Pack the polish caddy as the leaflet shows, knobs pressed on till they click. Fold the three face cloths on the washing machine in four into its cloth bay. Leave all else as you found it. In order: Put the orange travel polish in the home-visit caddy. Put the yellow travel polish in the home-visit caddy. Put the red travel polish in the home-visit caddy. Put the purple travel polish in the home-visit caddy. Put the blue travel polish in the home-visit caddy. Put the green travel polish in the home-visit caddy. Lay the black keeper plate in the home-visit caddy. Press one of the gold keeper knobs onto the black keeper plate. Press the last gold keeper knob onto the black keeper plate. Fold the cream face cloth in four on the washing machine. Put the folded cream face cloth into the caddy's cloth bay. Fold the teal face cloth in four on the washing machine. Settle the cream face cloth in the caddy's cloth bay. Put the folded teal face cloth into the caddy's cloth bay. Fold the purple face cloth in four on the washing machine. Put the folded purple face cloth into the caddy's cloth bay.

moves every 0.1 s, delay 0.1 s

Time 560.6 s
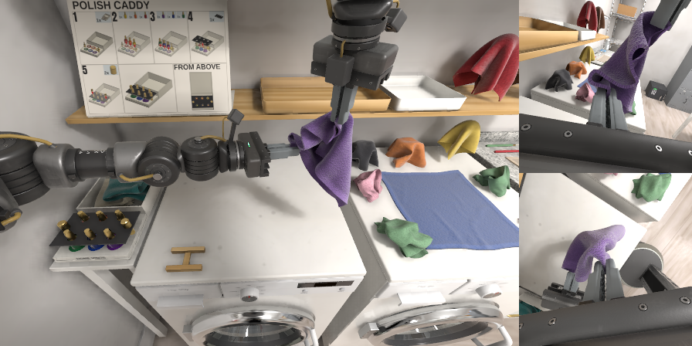C541 R534552344510599511573500431004e572478290 L518575355596510526526500403003e392557317 E497541

R503514500 L489493498496500514500
R503513500 L489493497497500514500
R502511500 L489494497497500514500
R501508500 L489494497496500514500
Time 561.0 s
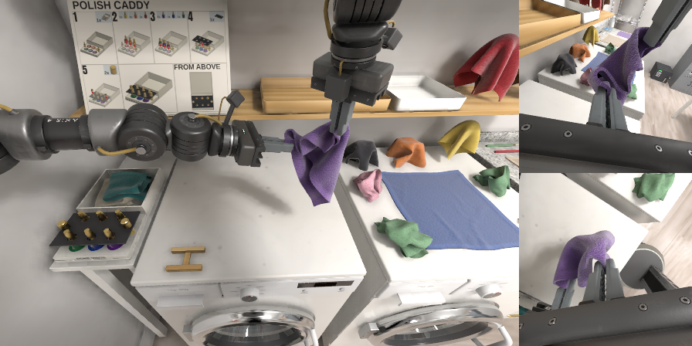C541 R535558345510599511573500431004e575480293 L514572354592529525526500403003e391541315 E497541

R501505500 L489493497496500514500
R501504500500500500528 L489493497496500514500
L488493497497500514500
L488493497496500514500
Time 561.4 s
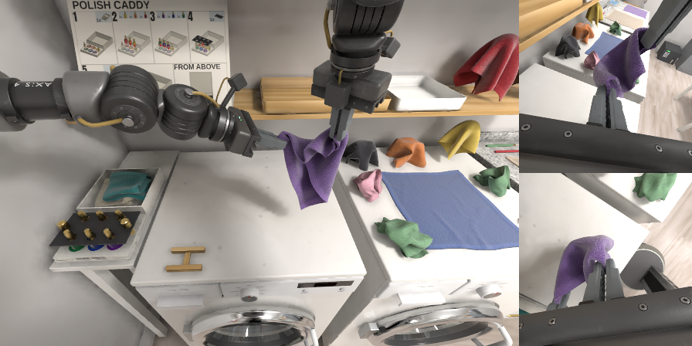C541 R536561345510599511573500431008e576481294 L509569353585547523526500404003e392528312 E497541

L488494496496500514500
R500499500 L488494496496500515500
R505496500 L487493496496500515500
R512492500 L487492496496500515500
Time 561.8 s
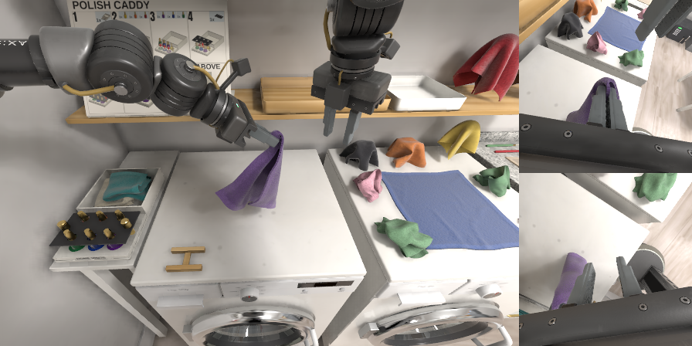C541 R536561345510599511573500431032e576481295 L504567351575564520526500404003e396516308 E497541

R518493500e509495491 L488493495496500515500
R521496501500499500500 L488493495496500515500
R517503501500492499500 L488493495496500515500
R511509501501485498500 L488494495496500515500
